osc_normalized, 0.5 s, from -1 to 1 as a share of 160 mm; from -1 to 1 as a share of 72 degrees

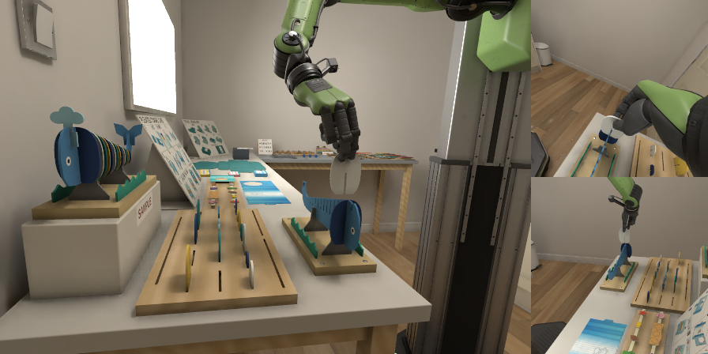R 397 -435 207, -7 29 -96, 90 43 6, 0, tips 15 41 124, 21 55 124, 4 54 124, -10 40 66. Base. Camera 904 -457 250, -96 -22 -18, -23 97 3

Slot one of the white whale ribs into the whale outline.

[0.004, 0.000, -0.299, -0.004, 0.000, 0.000, 1.00, 0.000, 0.000, 0.000, 0.000, 0.000, 0.000, 0.000, 0.000, 0.000, 0.000, 0.000, 0.000, 0.000, 0.000, 0.000]
